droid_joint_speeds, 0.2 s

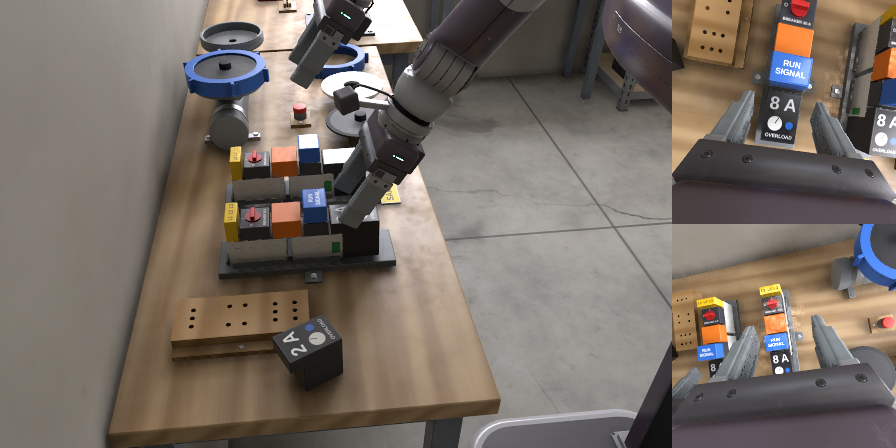R joints 19 -3 92 55 -101 -12 -95, 510 -297 213, 58 2 -81, 1 -100 -2, 65. L joints -48 40 77 28 117 -26 103, 460 -116 98, 53 1 -85, 0 -100 -1, 70. Torso joints 865. Base. Camera 522 557 590, -5 -78 -62, -100 8 -3

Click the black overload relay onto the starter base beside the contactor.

[0.00, 0.02, -0.01, 0.00, 0.00, 0.00, 0.00, 0.31, -0.13, -0.97, 0.26, 0.61, 0.19, -0.11, -0.10, 0.26, 0.000, 0.000, 0.000, 0.00]
